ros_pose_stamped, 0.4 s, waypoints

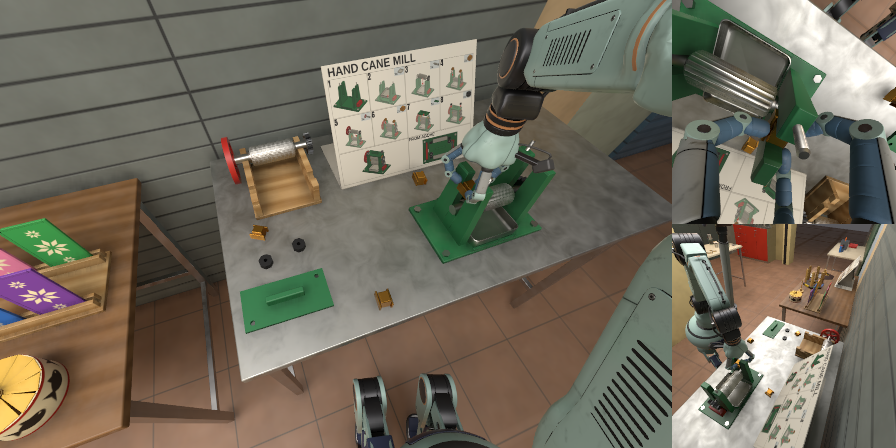R 452 -85 150, -2 1 -100, -26 97 1, 34, tips 0 -26 133, 22 12 133, -21 12 132. Base. Camera 64 207 593, 57 -3 -82, -5 -100 0
pose: {position: {x: 0.4516, y: -0.0846, z: 0.1498}, orientation: {x: 0.132, y: -0.991, z: -0.005, w: 0.009}}
gripper: {position: 0.0339}
thumb: {thumb_x: 0.0000, thumb_y: -0.0256, thumb_z: 0.1329}
index: {index_x: 0.0222, index_y: 0.0118, index_z: 0.1326}
middle: {middle_x: -0.0211, middle_y: 0.0116, middle_z: 0.1322}
base: {forward: 0.0000, left: 0.0000, turn_left: 0.000}

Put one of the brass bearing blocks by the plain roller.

pose: {position: {x: 0.4517, y: -0.0846, z: 0.1176}, orientation: {x: 0.131, y: -0.991, z: -0.005, w: 0.009}}
gripper: {position: 0.0193}
thumb: {thumb_x: 0.0000, thumb_y: -0.0148, thumb_z: 0.1268}
index: {index_x: 0.0095, index_y: 0.0035, index_z: 0.1246}
middle: {middle_x: -0.0090, middle_y: 0.0044, middle_z: 0.1247}
base: {forward: 0.0001, left: 0.0000, turn_left: 0.000}
